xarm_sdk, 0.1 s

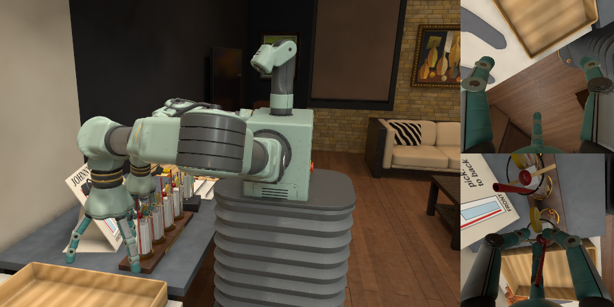R 456 58 180, 18 -19 -97, -67 70 -26, 22, tips 0 -22 147, 15 9 149, -15 9 149. L 320 440 272, 0 0 -100, 0 -100 0, 142, tips 0 82 147, 71 -41 147, -71 -41 147. Base. Camera -65 1047 670, 21 -94 -26, -97 -22 1
right.set_servo_cartesian([456.4, 57.7, 180.2, -164.9, -0.3, -136.4])
right.set_gripper_position(133)
right.move_thumb(0.0, -21.9, 146.6)
right.move_index(15.5, 8.8, 149.0)
right.move_middle(-15.4, 8.7, 149.2)
left.set_servo_cartesian([319.7, 439.8, 271.5, 179.9, 0.1, 0.0])
left.set_gripper_position(850)
left.move_thumb(0.0, 82.0, 146.6)
left.move_index(71.1, -41.0, 146.5)
left.move_middle(-71.1, -41.0, 146.5)
base.move(0.0, 0.0, 0.0)

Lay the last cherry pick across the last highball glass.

right.set_servo_cartesian([456.4, 57.9, 180.3, -164.9, -0.4, -136.1])
right.set_gripper_position(151)
right.move_thumb(0.0, -24.4, 146.6)
right.move_index(17.5, 10.3, 149.0)
right.move_middle(-17.4, 10.2, 149.3)
base.move(0.1, -0.1, 0.0)
